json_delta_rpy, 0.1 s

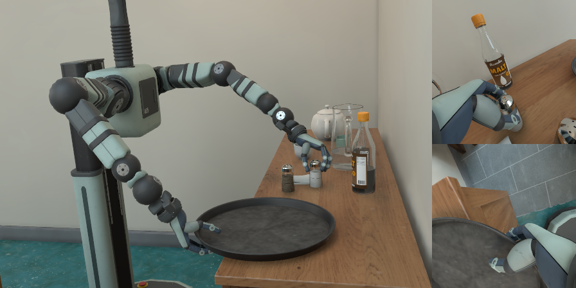R 470 -493 807, 92 31 -24, -23 -7 -97, 32, tips 13 18 105, 18 62 105, 3 62 106, -11 62 102. L 689 -87 863, 5 -50 -86, -100 2 -7, 34, tips 13 -15 105, 18 -58 106, 4 -65 105, -10 -56 102. Camera 772 -1502 1295, -26 94 -23, 97 25 -8

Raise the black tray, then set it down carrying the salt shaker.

{"right": {"position": {"x": 3.8, "y": 0.0, "z": 0.1}, "rotation": {"roll": 0.7, "pitch": -1.8, "yaw": 0.0}, "grip": 0.41}, "left": {"grip": 0.23, "thumb": {"thumb_x": 0.0, "thumb_y": -1.0, "thumb_z": -0.5}, "index": {"index_x": 0.0, "index_y": 2.9, "index_z": 0.0}, "ring": {"ring_x": 0.0, "ring_y": -1.5, "ring_z": 0.0}}}
